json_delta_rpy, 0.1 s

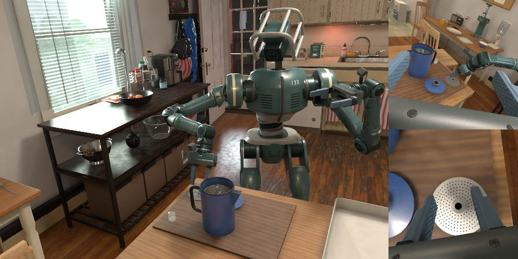R 454 -377 66, 51 -16 -85, -31 -95 0, 46. L 412 93 379, 31 -95 -7, -94 -32 11, 110. Base. Camera 1487 -274 673, -93 -10 -34, -8 99 -7

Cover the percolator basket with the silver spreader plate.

{"right": {"position": {"x": -0.7, "y": -0.5, "z": -1.7}}}
